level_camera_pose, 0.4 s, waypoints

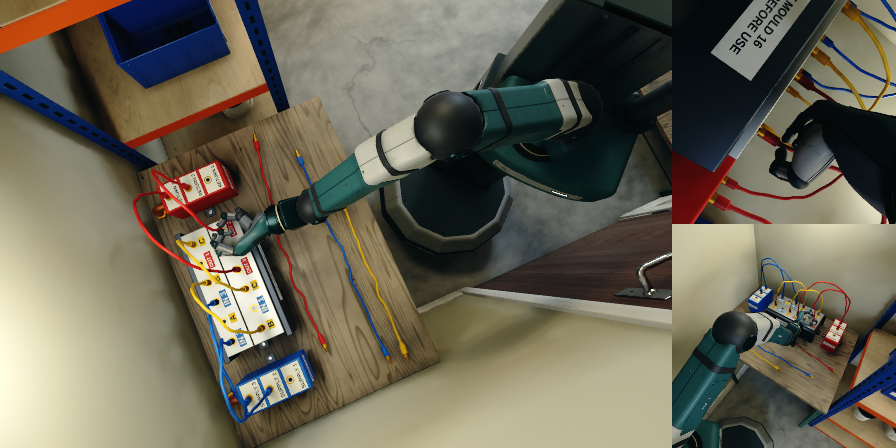R -284 888 98, -94 16 32, -32 -3 -95, 4, tips 17 33 106, 18 61 108, 7 43 74. Base. Camera 1032, -1 99 12, 100 1 0
R429722274406516532468497405004t500500500i500500500m500500500 B500500500

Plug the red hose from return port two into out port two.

R429722274406516531468497405001t500504501i501493500m500499499
